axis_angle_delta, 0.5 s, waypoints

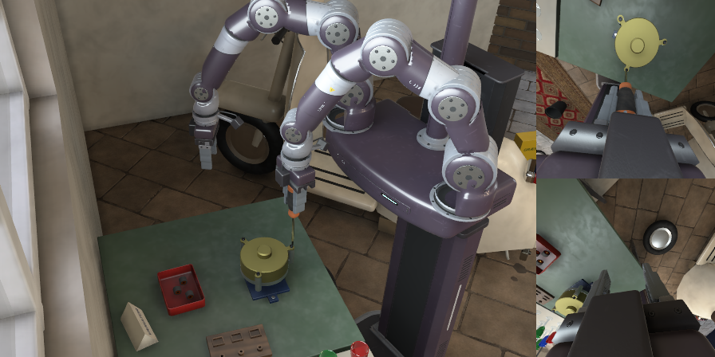R 340 -430 201, 0 0 -100, -66 -76 0, 60. L 292 -100 251, 0 0 -100, -6 -100 0, 30. Base. Camera 979 790 1246, -44 -64 -63, -83 56 0

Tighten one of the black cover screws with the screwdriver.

right position: 0.0 0.0 0.0
left position: 0.0 -0.1 0.0; rotation: 0.00 0.00 1.00 54.9; gripper: 2.0
base: 0.0 0.0 0.0
